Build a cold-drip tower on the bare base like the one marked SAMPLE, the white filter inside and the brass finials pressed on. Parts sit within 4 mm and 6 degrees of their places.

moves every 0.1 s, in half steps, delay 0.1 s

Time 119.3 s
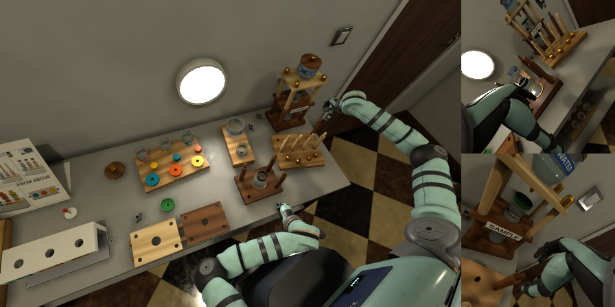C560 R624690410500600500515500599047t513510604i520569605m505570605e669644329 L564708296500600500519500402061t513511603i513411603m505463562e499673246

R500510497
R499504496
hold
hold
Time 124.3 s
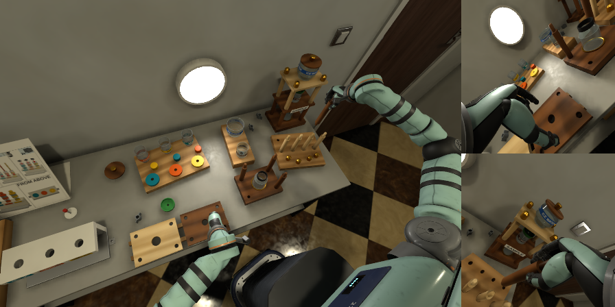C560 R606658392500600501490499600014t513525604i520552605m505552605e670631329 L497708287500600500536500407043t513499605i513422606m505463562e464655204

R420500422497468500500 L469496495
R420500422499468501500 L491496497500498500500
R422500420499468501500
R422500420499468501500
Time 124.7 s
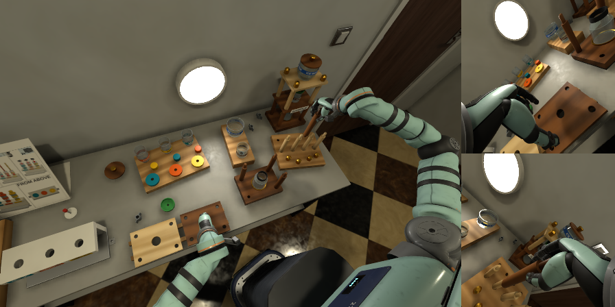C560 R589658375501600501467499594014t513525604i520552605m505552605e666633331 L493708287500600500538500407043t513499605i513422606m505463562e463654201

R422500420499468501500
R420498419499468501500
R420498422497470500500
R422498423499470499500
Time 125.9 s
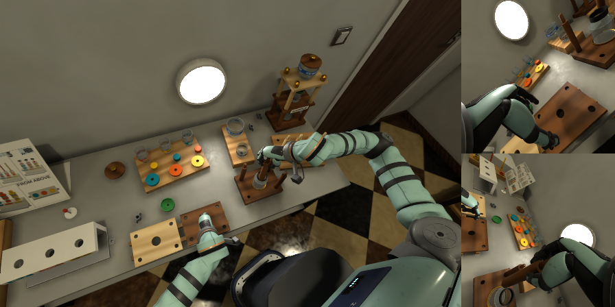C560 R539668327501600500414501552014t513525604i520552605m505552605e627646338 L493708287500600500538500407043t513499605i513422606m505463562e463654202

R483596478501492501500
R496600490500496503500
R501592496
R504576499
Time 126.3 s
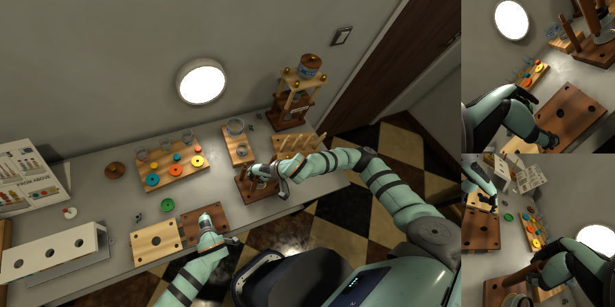C560 R537692324500600500412500548014t513525604i520552605m505552605e627662333 L493708287500600500538500407043t513499605i513422606m505463562e463654201

R503552500
R501530499t499509498i499497499m501493497
R501514499
R501506499
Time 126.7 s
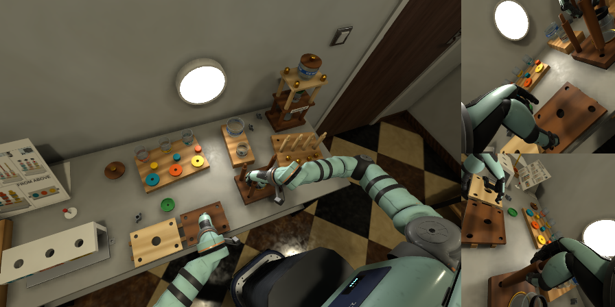C560 R537698324500600500412500548015t512524604i520552605m506552605e629667330 L493708287500600500538500407043t513499605i513422606m505463562e463654202

Rt499510497
hold
hold
hold
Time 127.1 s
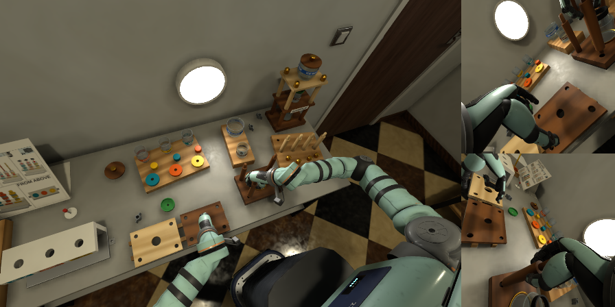C560 R537699324500600500413500548015t512524604i520552605m506552605e629668330 L493708287500600500538500407043t513499605i513422606m505463562e463654202

hold
R504498501 L503498500
hold
hold
hold
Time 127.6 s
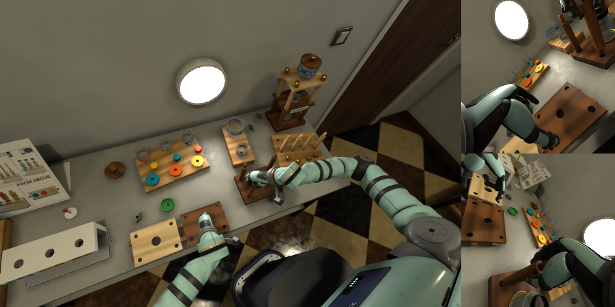C560 R537699324500600500413500548015t512524604i520552605m506552605e629668330 L493708287500600500538500407043t513499605i513422606m505463562e463654202

R500510497
R499522499t501510497m499493497
R500520500
R501516499
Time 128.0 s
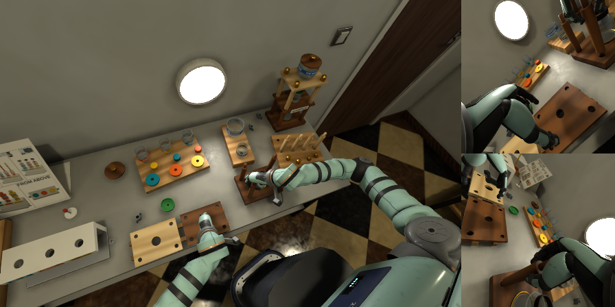C560 R537703324500600500412500548015t512524604i520552605m506552605e629670329 L493708287500600500538500407043t513499605i513422606m505463562e463654202

R501516499
R503516500
R504512499
R503506497
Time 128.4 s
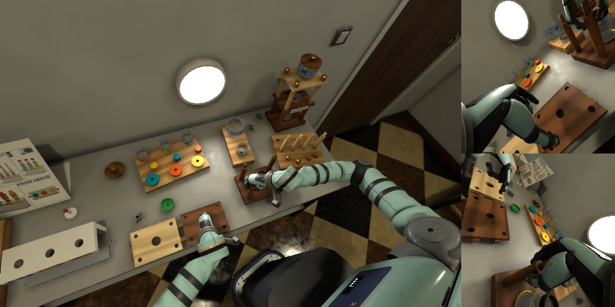C560 R537707324500600500412500548015t512524604i520552605m505552605e630672328 L493708287500600500538500407043t513499605i513422606m505463562e463654202

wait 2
Rt501508498i500498500m500495498
Rt500503500i500499500m500498500
Rt500499500i500501500m500501500
Rt500499500i500501500m500501500
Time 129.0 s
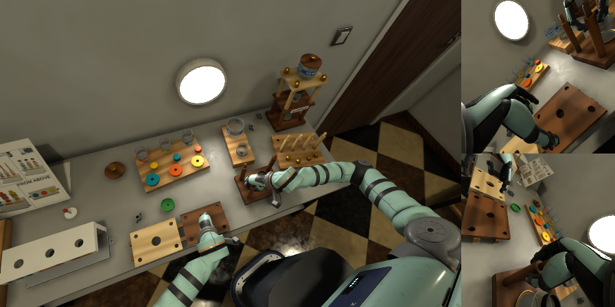C560 R537707324500600500413500548016t513523604i520552605m506552606e630672328 L493708287500600500538500407043t513499605i513422606m505463562e463654202

Rt500498500i500502500m500502500
Rt500498500i500503500m500503500
Rt500494500i500506500m500508500
Rt500492500i500509500m500510500
Rt500494500i500508500
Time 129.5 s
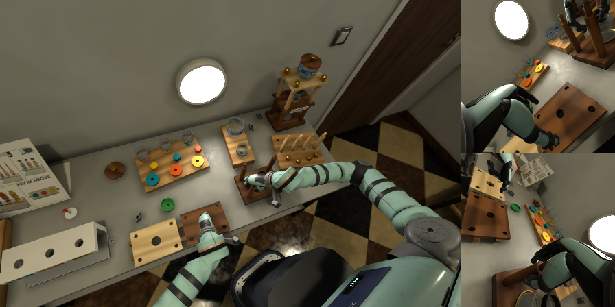C560 R537707324500600500413500548026t512519604i520557605m506558606e630672328 L493708287500600500538500407043t513499605i513422606m505463562e463654202

Ri500506500
hold
R503498500
hold
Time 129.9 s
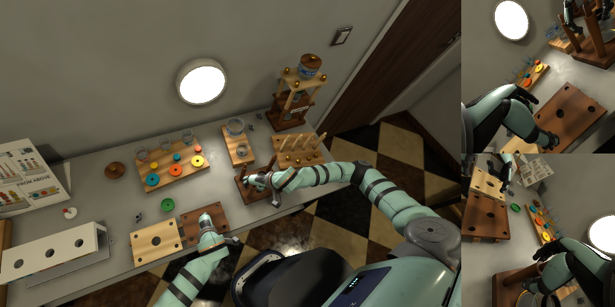C560 R537707324500600500412500548037t512514604i520564605m506564606e630672328 L493708287500600500538500407043t513499605i513422606m505463562e463654202

hold
hold
R501470499t500495500i500505500m500505499 L503524500500502500500
R501440499t500490500i500510500m500510499 L504552501e509528503
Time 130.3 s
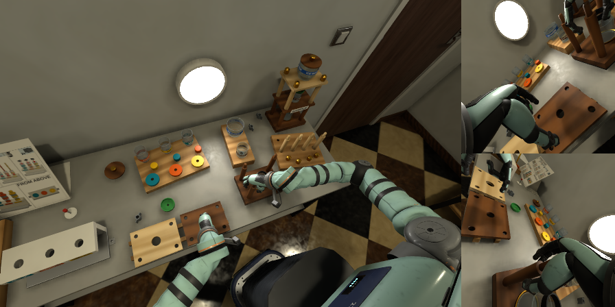C560 R537706324500600500413500548037t512514604i520564605m506564606e630671328 L493709287500600500537500407043t513499605i513422606m505463562e464655202

R500424500t500485500i500515500m500515500 L503566500e513534504
R503416503500502500500t500482500i500515501m500517500 L501566501500502500500
R513416524500510500500i500511500 L503548500
R524428549500520500500i500507500 L503528500
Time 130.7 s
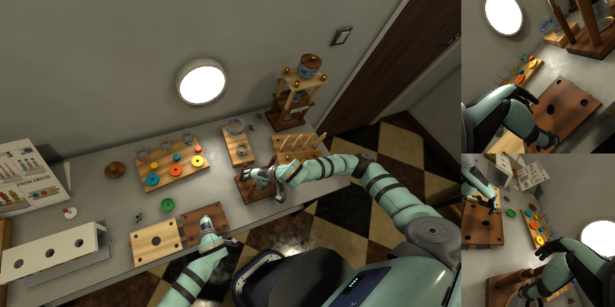C560 R538688327500600500414500551075t512495605i520583606m506583605e628661333 L493724287500600500536500407043t513499605i513422606m505463562e466662202

R533456569500528500500 L503512500501500501500
R540484584500534500500 L503504500
R542498592500536500500
R542498592501536499500 L501498499
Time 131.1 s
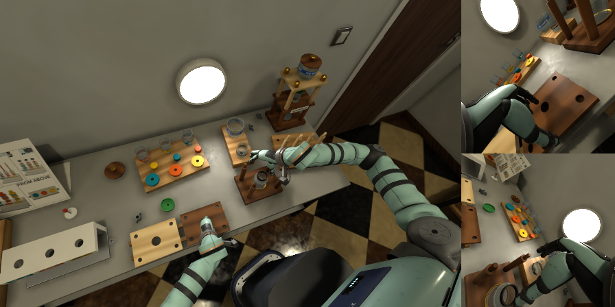C560 R545682342500600500427500568080t512493604i520586605m506585605e635655335 L494727288500600500536500407043t513499605i513422606m505463562e467664202

R540496590501536499500
R540498587501536499500
R540498587500536500500
R542498589501536501500
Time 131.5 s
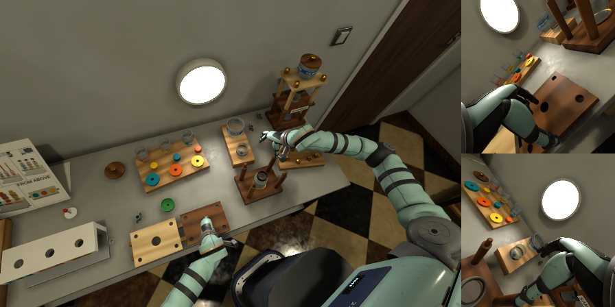C560 R555683365500600499451501587080t512493604i520586605m506585605e639652336 L493727288500600500536500407043t513499605i513422606m505463562e467664202

R539512586503536500500
R535528576501532499500
R522540546501520499500
R509544517
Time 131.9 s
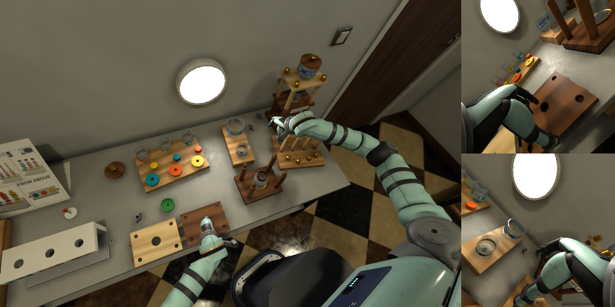C560 R561687380500600499471501596080t512493604i520586605m506585605e639654336 L494727288500600500536500407043t513499605i513422606m505463562e467664202

R503528503503502500500
R503508497
hold
hold
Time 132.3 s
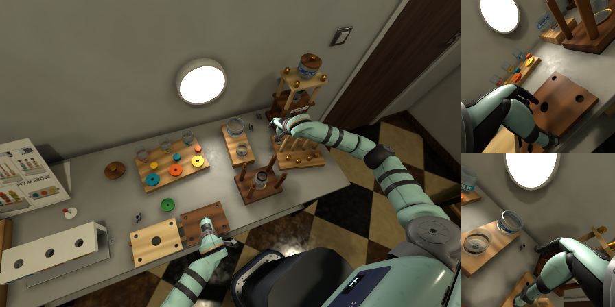C560 R562692382501600500473500596080t512493604i520586605m506585605e639656335 L494727288500600500536500407043t513499605i513422606m505463562e467664202

hold
hold
R499496499
R497496497
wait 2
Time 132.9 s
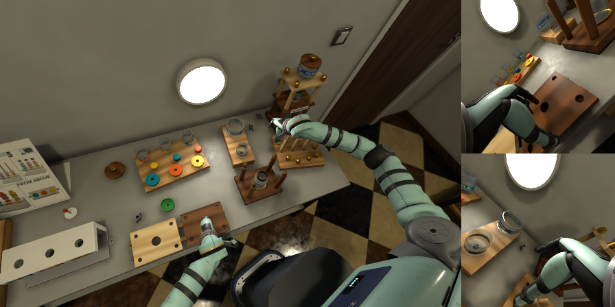C560 R562692382501600500473500596080t512493604i520586605m506585605e639656335 L494727288500600500536500407043t513499605i513422606m505463562e467664202

hold
L500520497
L499540496
L499540496
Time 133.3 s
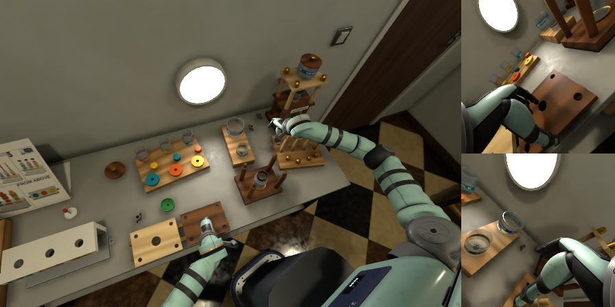C560 R562692382501600500473500596080t512493604i520586605m506585605e639656335 L493731287500600500536500407043t513499605i513422606m505463562e468666202

L499532496
L501516496
L501502499
hold
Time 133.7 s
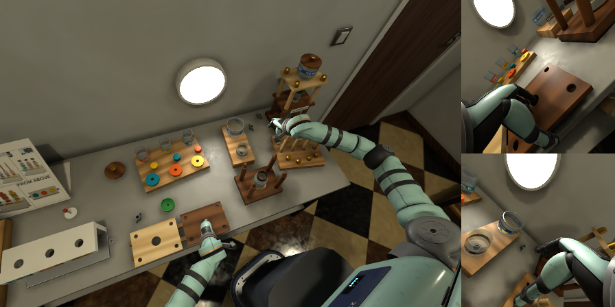C560 R562692382501600500473500596080t512493604i520586605m506585605e639656335 L493736287500600500536500407041t513497605i513423606m505463562e470669201

hold
Lt500498500i500501500
Lt500496500i500503500
hold
Lt500496500i500503500
Lt500497500i500503500
Lt500497500i500503500
Lt500497500i500504500
Lt500497500
Lt500497500i500504500
Lt500501500i500500499
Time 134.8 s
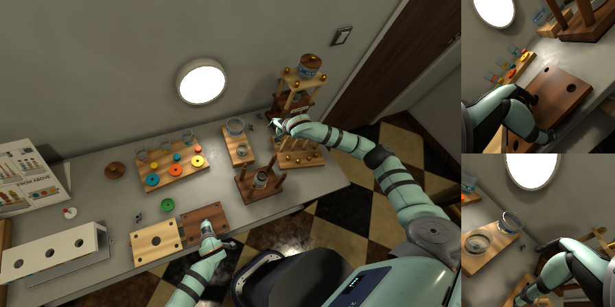C560 R562692382501600500473500596080t512493604i520586605m506585605e639656335 L493736287500600500536500407033t513492605i513429605m505463562e470669202

Lt501493500i501508500m500500499
Lt501484498i501515498m500500497
Lt501479497i501520498
Li501519497m500500497
Lt501478496i502522496m500500497
hold
Lm500500497
R506498497 L501494499
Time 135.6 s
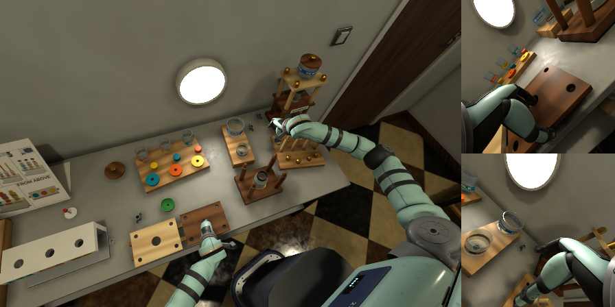C560 R562692382501600500473500596080t512493604i520586605m506585605e639656335 L493736287500600500536500407030t513490604i512431605m505463557e470669202

R524498490 L501472499
R544498481 L501446499m500500498
R566500473 L501420499e477454503
R583500470500502500500 L501400499
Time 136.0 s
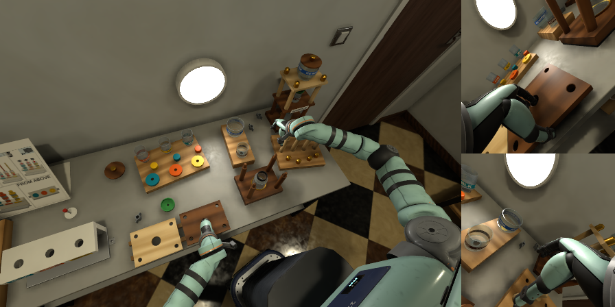C560 R568693379501600500473500596080t512493604i520586605m506585605e649655334 L493729287500600500536500407030t513490604i513431605m505463555e467663201

R589500467 L504392499m500499498
R590502465497502500500 L506394500
R590502465 L513396510
R589500467499502499500 L526400520
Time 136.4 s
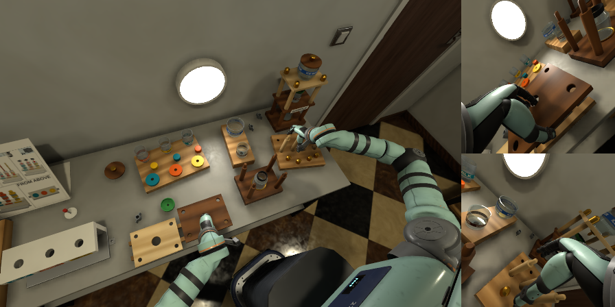C560 R590694371500600500474500597080t512493604i520586605m506585605e668650327 L495703288500600500536500407031t513490604i513431605m505462553e463651203

R587500468500504500500 L544414532e501458562
R585502468 L561430543
R569502473 L571450553
R548500480 L578468557
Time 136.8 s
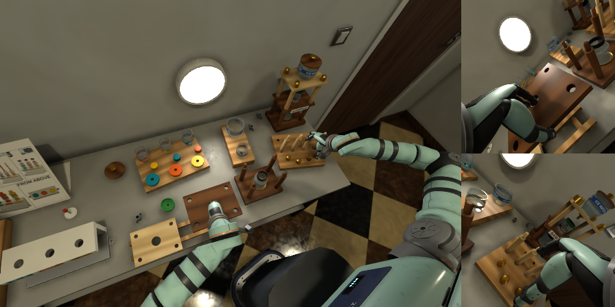C560 R606694365500600501475499597080t512493604i520586605m506585605e684638319 L505689296500600500536500407031t513490604i513431605m505462553e465645220

R524498490 L580478559501502499500
R507496496 L580484559
L580486559
L583484559
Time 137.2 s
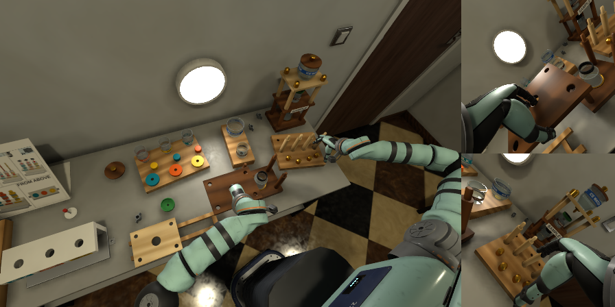C560 R610695364500600500475500597080t512493604i520586605m506585605e686634317 L523686309500600499535500406031t513490604i513431605m505462553e476644240

L581482557
L581482557
L581486557
L577490556
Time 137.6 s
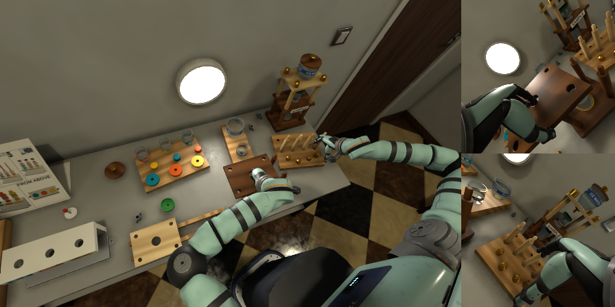C560 R610695364500600500476500597080t512493604i520586605m506585605e686634317 L541683323500600499535499406031t513490604i513431605m505462553e492642257

L561510543
L540528528
L518528513
L504520501
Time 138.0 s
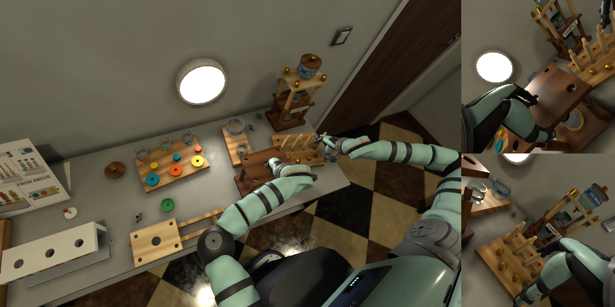C560 R611695364500600500475500597080t512493604i520586605m506585605e686634317 L553687332500600499535499406031t513490604i513431605m505462553e503644263

L499512496
L497506497
hold
hold
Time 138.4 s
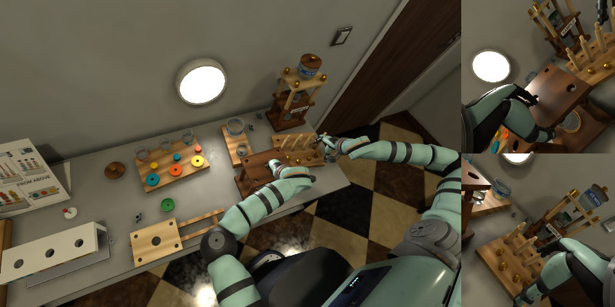C560 R610695363500600500475500597080t512493604i520586605m506585605e686634317 L553690333500600500535500406031t513490604i513431605m505462553e503646262

hold
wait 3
L499496496
R499496496 L497494494
hold
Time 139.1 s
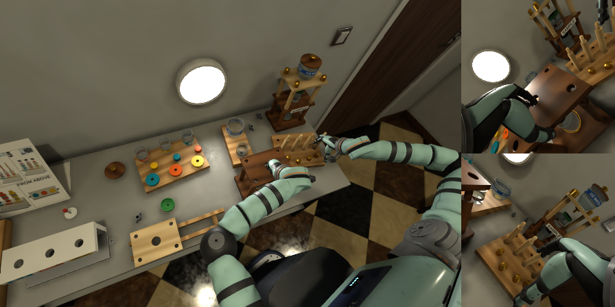C560 R610695364500600500475500597080t512493604i520586605m506585605e686634317 L553690332500600500535500406031t513490604i513431605m505462553e503646262

hold
hold
L501510496
L501520496
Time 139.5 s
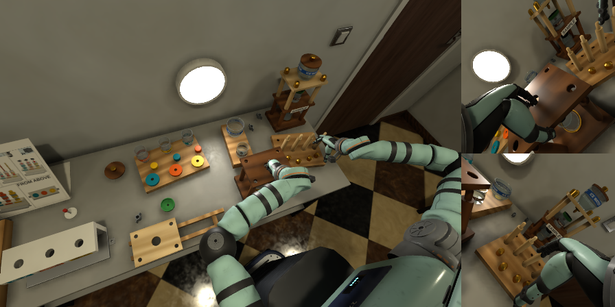C560 R610695363500600500475500597080t512493604i520586605m506585605e686634317 L553691332500600500535500406031t513490604i513431605m505462553e503647262

L500518497
L500514497
L500516497
L499520496
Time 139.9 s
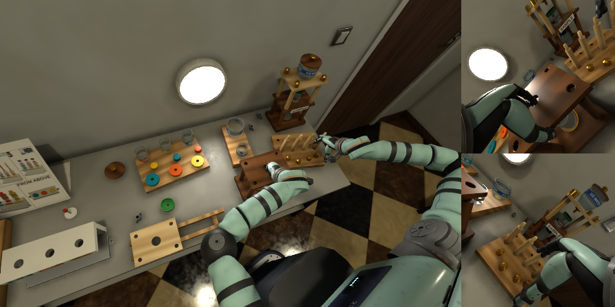C560 R610695363500600500475500597080t512493604i520586605m506585605e686634317 L553696332500600500535500406031t513490604i513431605m505462553e503649261

L499520496
L500516497
L500510497
L499504496
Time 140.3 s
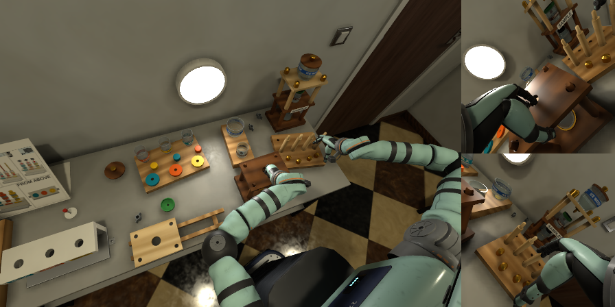C560 R610695363500600500475500597080t512493604i520586605m506585605e686634317 L553700332500600500535500406031t513490604i513431605m505462553e504652261

hold
hold
L500498497500498500500t500484498i501517498
R500496497 Lt500494500i500506500
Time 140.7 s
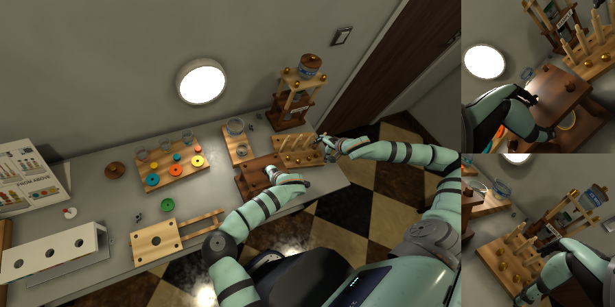C560 R610695363500600500475500597080t512493604i520586605m506585605e686634317 L553701332500600500536500407031t512490604i512431605m505462553e504652261

L500496497t500501500i500499500
Lt500501500i500499500
Lt500502500i500498500
Lt500502500i500498500
Lt500506500i500495500m500500501
Lm500501505
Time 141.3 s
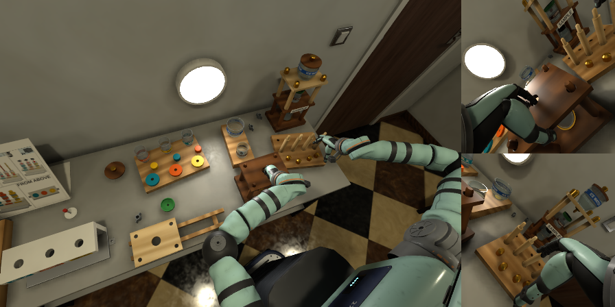C560 R610695363500600500475500597080t512493604i520586605m506585605e686634317 L553701332500600500536500407037t512494605i512427605m505462553e504652261

Lt500504500i500498500m500502506
Lm500501506
Lm500500505
Lt500499500
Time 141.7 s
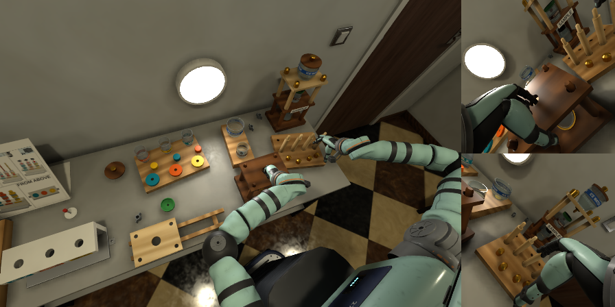C560 R610695363500600500475500597080t512493604i520586605m506585605e686634317 L553701332500600500536500407041t512498605i512425605m505464560e504652261

hold
Lm500500501
Lm500500501
R497496497 L500492497t500498500i500502500
R477492503500496500500 L500472497t500493500i500508500
R456486510500490500500 L494450494t500489500i500511500
